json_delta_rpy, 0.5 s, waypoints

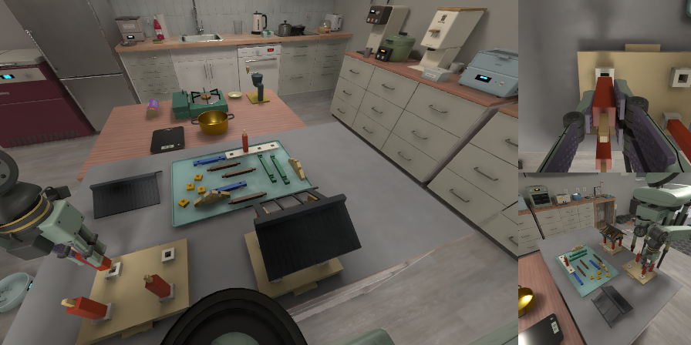R 494 275 929, -1 0 -100, 0 -100 0, 19. Base. Camera 234 -24 1332, 68 -21 -70, -30 -95 0

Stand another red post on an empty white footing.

{"arm": {"position": {"x": 1.2, "y": -0.4, "z": -6.2}, "rotation": {"roll": 0.3, "pitch": 0.4, "yaw": 0.5}, "grip": 0.09}, "base": {"forward": 0.0, "left": -0.1, "turn_left": 0.0}}
